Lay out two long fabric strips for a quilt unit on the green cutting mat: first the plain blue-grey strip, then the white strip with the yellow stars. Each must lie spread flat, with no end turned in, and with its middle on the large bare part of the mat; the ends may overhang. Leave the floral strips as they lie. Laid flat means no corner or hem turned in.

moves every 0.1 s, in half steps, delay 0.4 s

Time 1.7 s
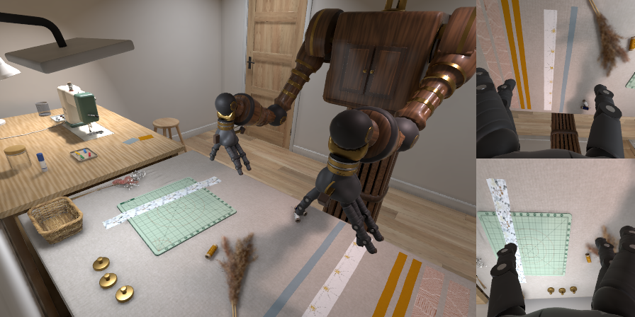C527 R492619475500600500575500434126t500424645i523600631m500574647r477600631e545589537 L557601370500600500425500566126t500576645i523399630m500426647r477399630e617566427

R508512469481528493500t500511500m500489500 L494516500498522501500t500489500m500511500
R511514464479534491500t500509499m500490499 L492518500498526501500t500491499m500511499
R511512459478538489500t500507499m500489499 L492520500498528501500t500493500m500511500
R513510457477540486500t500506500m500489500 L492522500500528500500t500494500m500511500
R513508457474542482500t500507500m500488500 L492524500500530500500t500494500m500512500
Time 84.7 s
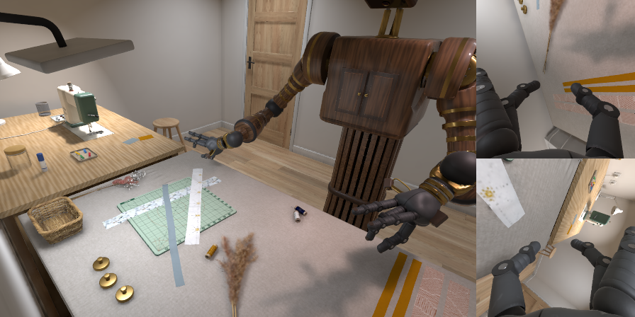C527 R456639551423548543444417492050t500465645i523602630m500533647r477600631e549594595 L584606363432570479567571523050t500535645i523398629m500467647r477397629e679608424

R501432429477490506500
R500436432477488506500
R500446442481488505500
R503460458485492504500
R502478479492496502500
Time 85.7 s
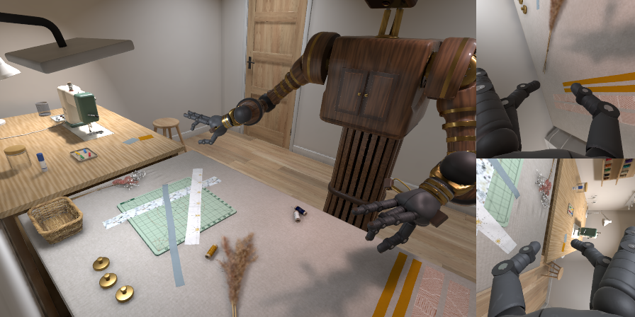C527 R458610525415549519452413511050t500465645i523602630m500533647r477600631e540590593 L584606363432570479567571523050t500535645i523398629m500467647r477397629e679608424

hold
hold
hold
hold
hold
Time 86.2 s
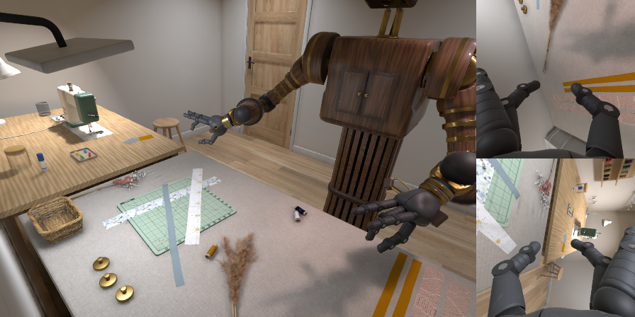C527 R458610525415549519452413511050t500465645i523602630m500533647r477600631e541591593 L584606363432570479567571523050t500535645i523398629m500467647r477397629e679608424

hold
hold
hold
hold
hold
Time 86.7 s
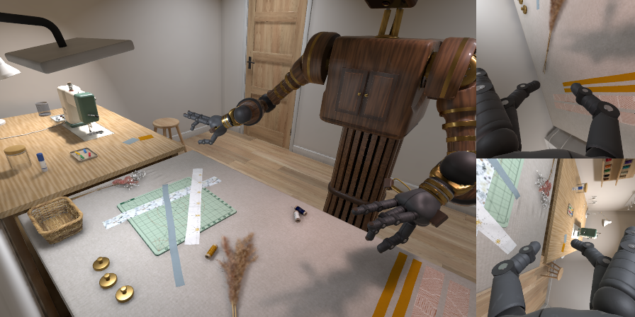C527 R458610525415549519452413511050t500465645i523602630m500533647r477600631e541591593 L584606363432570479567571523050t500535645i523398629m500467647r477397629e679608424

done
